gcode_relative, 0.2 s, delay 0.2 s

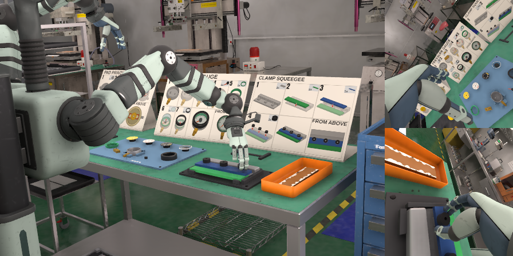R 486 -383 850, 0 0 -100, -74 -67 0, 34, tips 12 17 104, 20 63 105, 5 63 105, -9 34 53. L 442 124 1218, 0 0 -100, -100 0 0, 81, tips 13 10 103, 18 -89 104, 3 -89 105, -11 -90 102. Base. Camera -610 -1126 1298, 74 63 -24, 64 -77 -6

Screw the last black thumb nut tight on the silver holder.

T1 G91 G1 X-0.7 Y1.0 Z0.3 A0.1 B0.3 C24.8 S34.0
